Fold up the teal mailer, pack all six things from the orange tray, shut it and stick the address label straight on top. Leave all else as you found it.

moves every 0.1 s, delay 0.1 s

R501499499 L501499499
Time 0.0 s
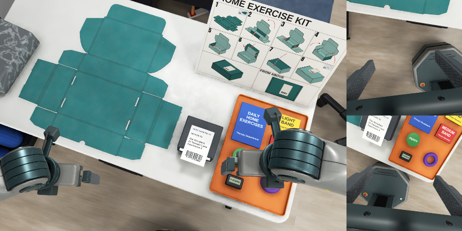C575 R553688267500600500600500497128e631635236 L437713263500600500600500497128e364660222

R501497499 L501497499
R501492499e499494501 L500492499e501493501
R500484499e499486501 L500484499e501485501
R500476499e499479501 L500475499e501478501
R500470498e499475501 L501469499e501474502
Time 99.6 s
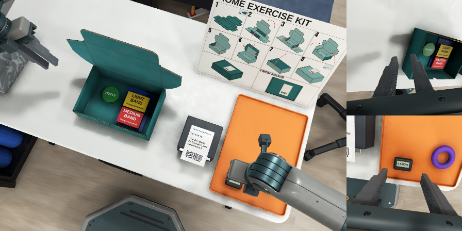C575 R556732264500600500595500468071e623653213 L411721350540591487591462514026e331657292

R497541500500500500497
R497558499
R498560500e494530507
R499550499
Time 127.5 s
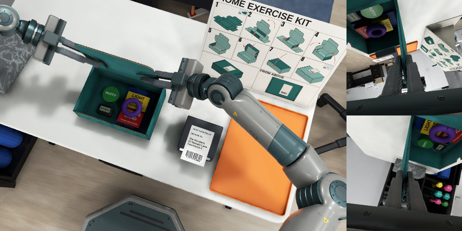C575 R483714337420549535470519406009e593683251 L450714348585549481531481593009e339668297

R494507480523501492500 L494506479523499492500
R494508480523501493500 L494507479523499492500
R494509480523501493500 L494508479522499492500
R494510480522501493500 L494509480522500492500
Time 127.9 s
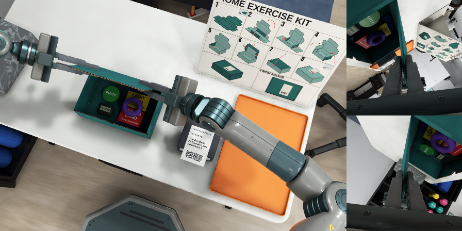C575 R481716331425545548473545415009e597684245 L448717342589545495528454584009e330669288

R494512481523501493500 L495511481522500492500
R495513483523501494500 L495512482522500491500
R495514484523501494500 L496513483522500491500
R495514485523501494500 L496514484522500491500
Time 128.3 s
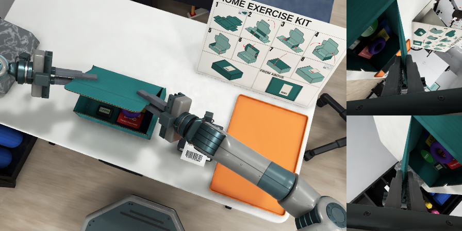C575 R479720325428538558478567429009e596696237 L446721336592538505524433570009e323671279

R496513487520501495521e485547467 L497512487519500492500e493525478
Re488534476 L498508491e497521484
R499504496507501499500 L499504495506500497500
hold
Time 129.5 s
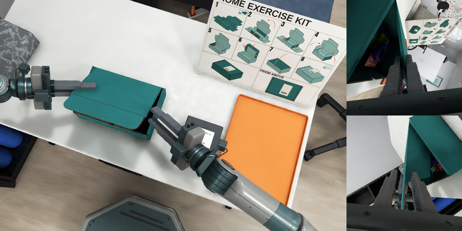C575 R490717310435533568476577440030e600711213 L445725332595530512519418554009e320678271

R503485498482516504500 L500499499501500498500
R502485499482516504500 L500501498503500498500
R502485499482517503500e480501536 L500503497505500497500
R501486499481517503500 L499504497506500497500e501517490
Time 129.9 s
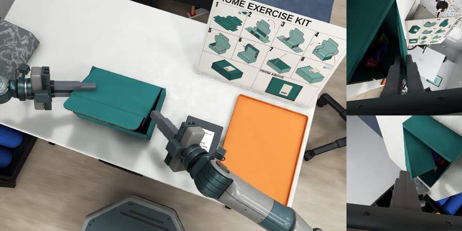C575 R491713310446545571462562431000e595714218 L445725332595529512519417553009e320679270

R500487500481517503500 L499504497506500497500
R498488500481516504500
R491490501483514502500
R475490502485510498500
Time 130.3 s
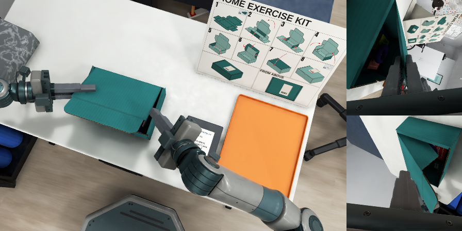C575 R491709310457558569447545428000e587713231 L444727331595526514517414548009e320683268

R458491505487505494500 L500499499
R443494507489501491500
R435498508490499489500e433473568
R432500507491498489500e440457565
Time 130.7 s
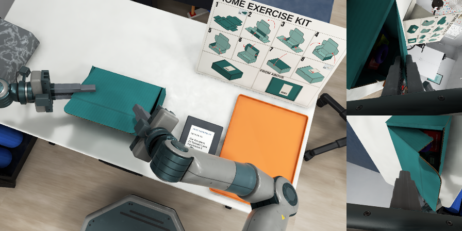C575 R477707312465570562445538426000e571709250 L444727331595526514517414548009e320683267

R432501507492497489500e445446560
R432501507492497490500e446438555
R432502508492497490500e439445546
R431502508491497490500e433450538
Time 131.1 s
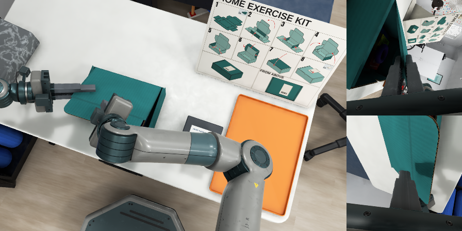C575 R455707315472580554452537421000e551693271 L444727331595526514517414548009e320683267

R439502506492497491500e440453529
R460500503e461468517
R481499501e482482508
hold
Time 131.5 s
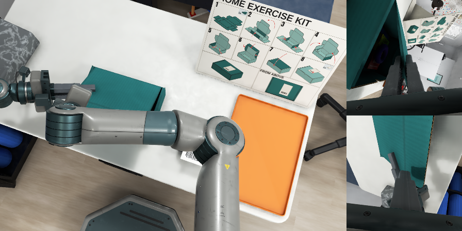C575 R436708317480586547457535417000e531677282 L444727331595526514517414548009e320683268

L502499498500500499500
hold
hold
R499506494500498500500 L501498499
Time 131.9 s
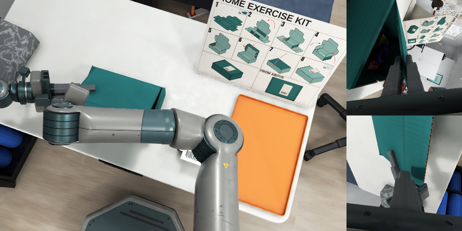C575 R436708317479586546458535416000e531676282 L444727331595526514517414547009e320683267

R498513490500497500500
R497520487
R496524487 Le502507498
R496528488
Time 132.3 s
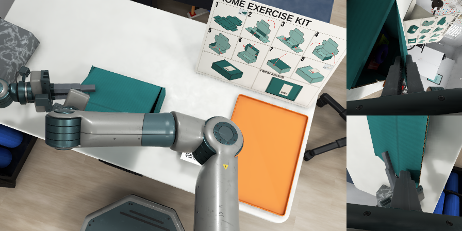C575 R435713314478586546460535415000e531678281 L444727331595526514517414547009e320683267

R496532489 L502497499
R496536491
R497535494
R499531502
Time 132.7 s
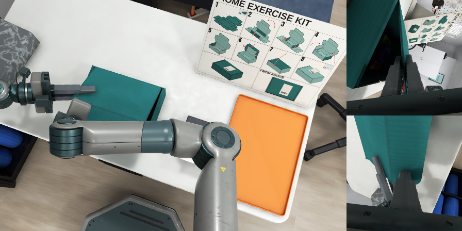C575 R434722312478586547460536416000e531684279 L444728331595527514518413546010e320684267

R503525510 L502494501498499498495
R505518515 L502493500498499498494
R506514516 L502494499498500498494
R505512512 L501495497499500498494
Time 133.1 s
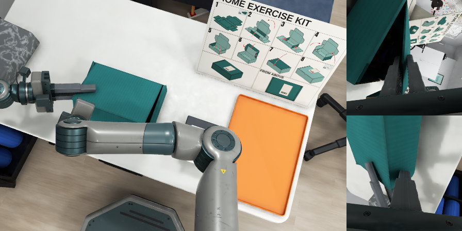C575 R434728315478586547460536416000e532687278 L444728332595526515517413546012e320685267

R504512508 L500498495502500497500e501512492
R502513502 L499503492506500496495e502523484
R501515499 L499507492510501495495e505534478
R500515497 L499510492512501495495e508541474
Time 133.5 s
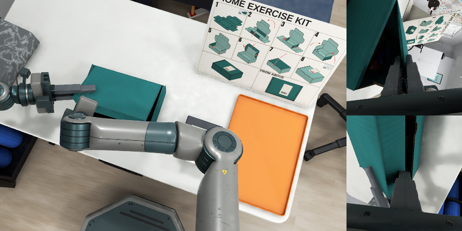C575 R435732317478586546460535415000e533689277 L444728331596523516515410542009e320687265

R500514496 L499512492513501495495e510544471
R500511496 L499511493512500495500e511541473
R500507496 L499510493510500496500e512536476
L499507494507500497500e509525483
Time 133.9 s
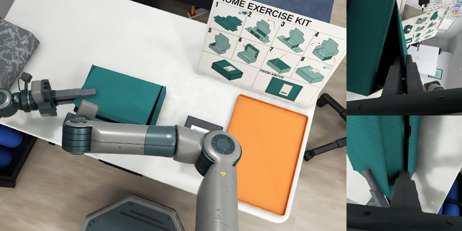C575 R435737315478586545460534415000e533692276 L444731330597517519511405529009e322699257

R501499499
hold
L500503497
L500502497
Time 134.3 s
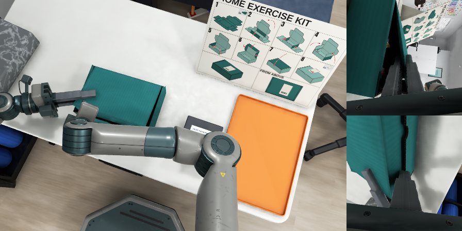C575 R434738315478586545460534415000e533693275 L444732329597515519509404525009e324704253

hold
R504489497
R511474489
R522463485
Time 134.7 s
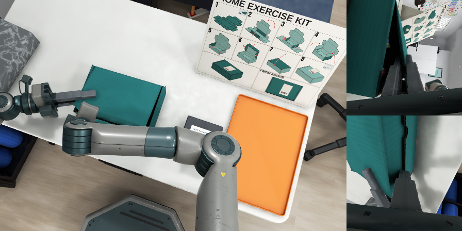C575 R435737314477586545460534415000e533692275 L444733329597515519509404525009e324704253

R534459487
R543466494
R550477504
R550492510
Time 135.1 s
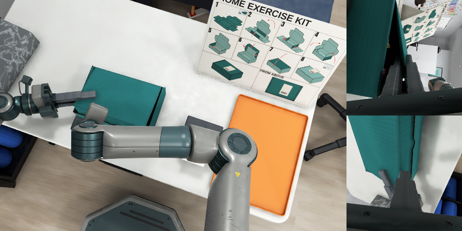C575 R446725311477586546460535415000e541687276 L444733329597515519510404525009e324704253

R545507514
R534514512
R520512507
L501499498500500499515
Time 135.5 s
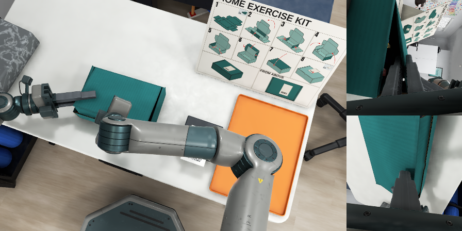C575 R459727316477586546460535415000e557687272 L444733329597515519510404525009e324704253

hold
hold
hold
L489496497e498502492
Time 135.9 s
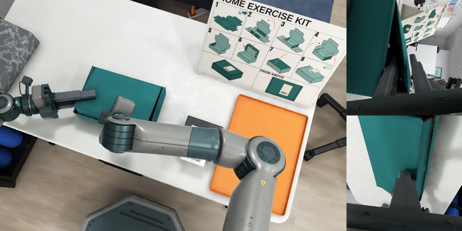C575 R460727316477586546460535415000e557687272 L444733329597514519509404525024e324705252

L468493494e490498478
L452490492500500502500e484493471
L447488495500501504500
R501504499 L459486503500501510500
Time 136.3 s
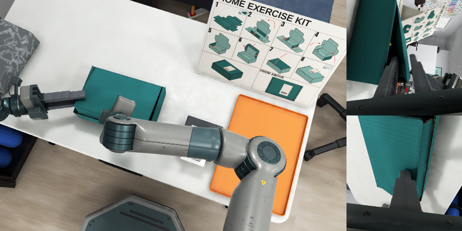C575 R460728316478586546460535415000e557687272 L431731327597516519511404525024e320702245

R501511499 L477485512500502516500
R501518499 L492484520500502521476
R501521500 L501483524499503523500e494446546
R501521500 L503483525499502524500e503463542
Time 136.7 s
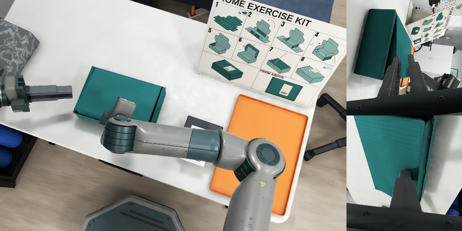C575 R460731316478586546460534415000e558689271 L426727331593532517527407525001e315690251

R500518499 L504484525499502525500e512483539
R500516498 L506486524499501526500e520501538
R500512499 L509489524499501526500e528510542
R500509499 L513493525499501526500
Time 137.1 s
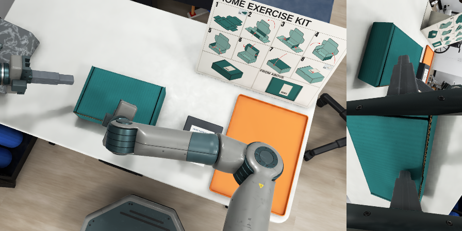C575 R460738316478586546460535415000e558692269 L428722339581556513552419526000e317681264

L518496525500501526500
R500495498 L525500524500501526500
R500480497 L532505522500501525500
R503464494 L537509520500501525500
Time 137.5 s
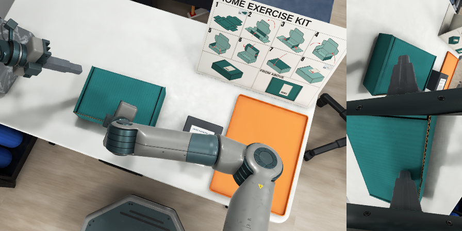C575 R460738316478586546460535415000e558693269 L434722347562577511574437526000e329685280

R509450489 L541512518500502525500
R511454487500500500540 L543514516500502526500
R509469490500500500540 L544515515499502526500
R505485494500500500540 L537512512500501522500
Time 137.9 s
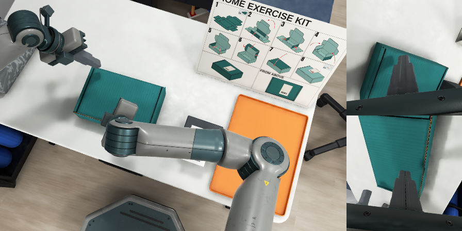C575 R463724313478586546460535415015e559687271 L447727354539592508589460525000e351688299

R502494498500500500514 L523507508
R500498498
hold
hold
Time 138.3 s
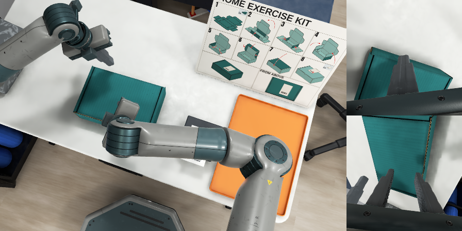C575 R463722313478586546460535415044e560685272 L454730357524597508594475524000e368687308

hold
hold
hold
hold
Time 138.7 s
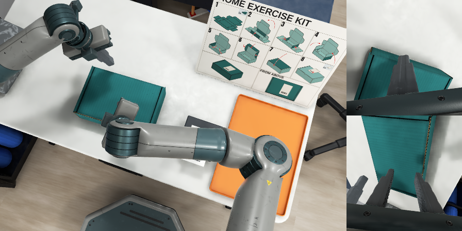C575 R463722312478586546460535415044e560685272 L454730357524597508594475524000e368687308

hold
hold
hold
R500499499
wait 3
R500499498
R499501497500499502500e502507496
R498502495499497503500e504512493
R498504493498495504500e507518489
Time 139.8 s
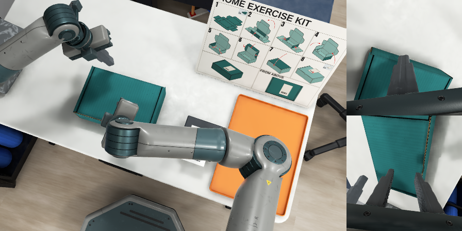C575 R463723312477586546460534415044e560685272 L454730357524597508594475524000e368688308

R498505491498494505500e508519487
R497507489498493506500e510523484
R497508488498492508500e512526480
R497509487498491509500e514530476
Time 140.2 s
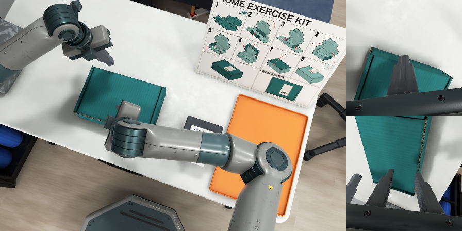C575 R462724310470586542463530412044e562691268 L454730357524597508594475524000e368687308

R498508486499491511500e515533471
R499508485500490512500e516536467
R501508484501490512500e517538462
R503508484502490513500e517539458
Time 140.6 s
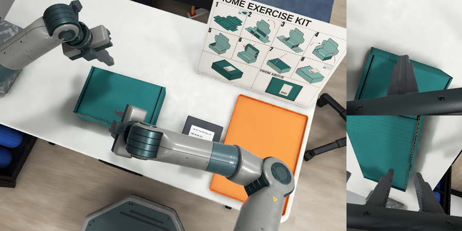C575 R461727306457582537470525408044e567701259 L454730357524597508594475524000e368687308

R505507484503490514500e517539453
R509507484505491514500e518539449
R513506485507492514500e518538444
R516505484509493513500e517536440
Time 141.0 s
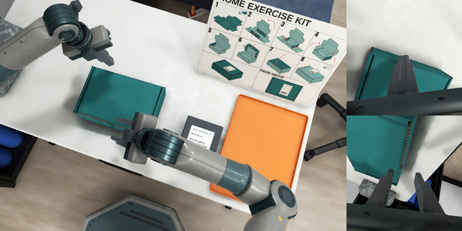C575 R462730301441574533477523406044e572714245 L454730357524597508594474524000e368687308

R520505485510495513500e516533437
R524505485512496512500e516529434
R528505485513498511500e516525431
R531505484515499509500e514521429
